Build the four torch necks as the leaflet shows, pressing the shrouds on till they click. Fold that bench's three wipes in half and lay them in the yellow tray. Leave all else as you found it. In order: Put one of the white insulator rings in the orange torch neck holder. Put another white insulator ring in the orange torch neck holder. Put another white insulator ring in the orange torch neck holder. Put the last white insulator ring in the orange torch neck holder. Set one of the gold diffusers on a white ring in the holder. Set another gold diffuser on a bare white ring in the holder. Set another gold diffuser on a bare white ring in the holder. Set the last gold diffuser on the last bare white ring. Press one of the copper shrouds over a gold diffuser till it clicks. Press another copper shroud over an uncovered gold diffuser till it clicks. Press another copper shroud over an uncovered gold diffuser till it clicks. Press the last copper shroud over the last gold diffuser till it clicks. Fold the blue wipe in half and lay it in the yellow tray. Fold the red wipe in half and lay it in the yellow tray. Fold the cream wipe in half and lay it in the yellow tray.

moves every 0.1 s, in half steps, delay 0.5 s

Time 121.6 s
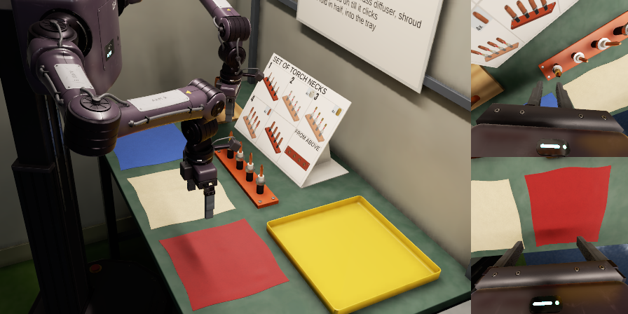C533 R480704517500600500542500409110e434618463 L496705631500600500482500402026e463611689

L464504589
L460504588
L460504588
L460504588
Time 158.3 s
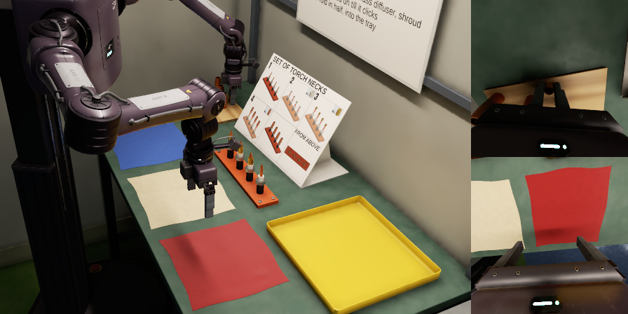C533 R480704517500600500542500409110e434618463 L499738720500600500518500402018e442619706

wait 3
L498488498
L496476497
L496456497
L498436498
L498420498
L497414493e475472514
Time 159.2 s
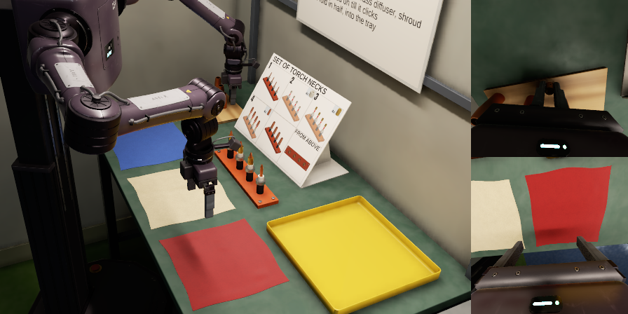C533 R480704517500600500542500409110e434618463 L499738721500600500518500402016e442619706

L495424481500504500500e474474510
L492442464500506500500
L486462441500510500500
L482478421500512500500
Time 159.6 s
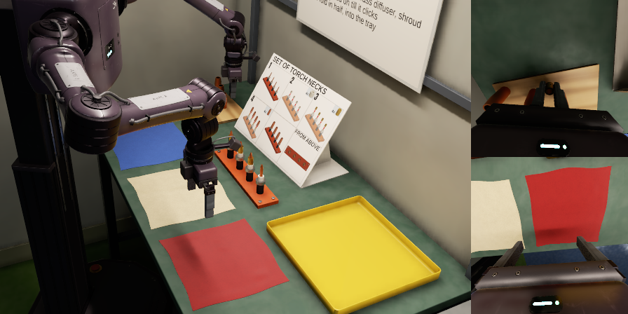C533 R480704517500600500542500409110e434618463 L499729721500600500518500402016e438616708

L481484413500514502500
L483484412500514500500
L481486411500514500500
L481486411500514500500
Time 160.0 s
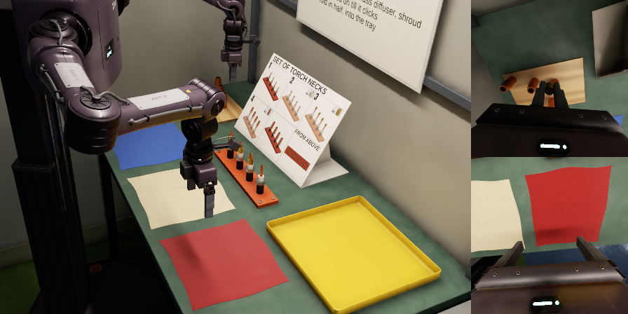C533 R480704517500600500542500409110e434618463 L498712715500600500514500401016e429610712

L481486411500514500500
L481486411500514502500e528494493
L483486412498514502500e534492490
L483486414498514500500e537492488
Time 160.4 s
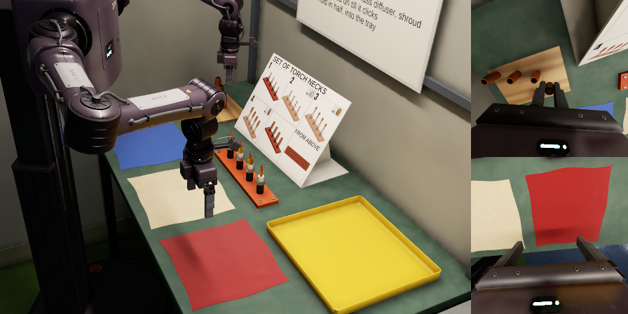C533 R480704517500600500542500409110e434618463 L494708696500600500503500400016e428610712

L485488414500514500500e542494483
L489488413500514500500e551494477
L505492416e565492467
L519496418
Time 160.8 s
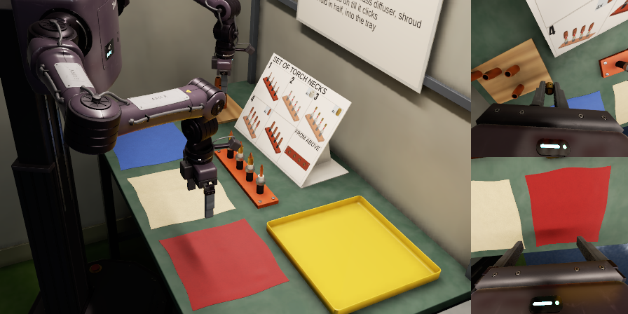C533 R480703517500600500542500409110e434618463 L490705676500600501493501400016e432609711

L527500416
L531500416
L531500418
L531500418
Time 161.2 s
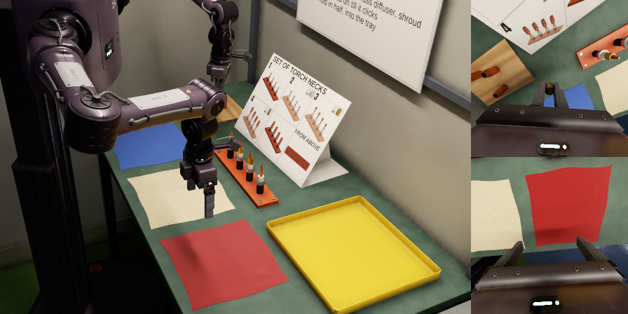C533 R480704517500600500542500409110e434618463 L488703659500600500483500401016e439608708

L531500418e561498430
L531500418
L533500421
L531500420
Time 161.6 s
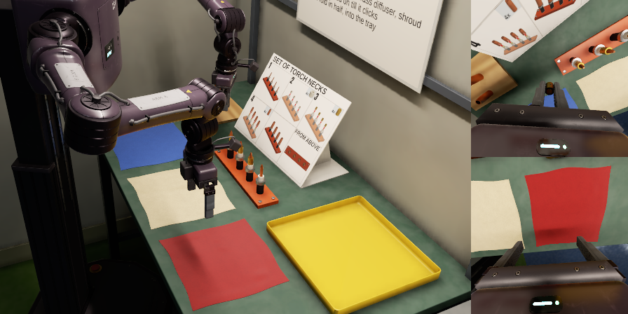C533 R480704517500600500542500409110e434618463 L494703641500600500482500402016e455608697

L531500418
L531500420
L531500420e529504416
L531500420e526502411
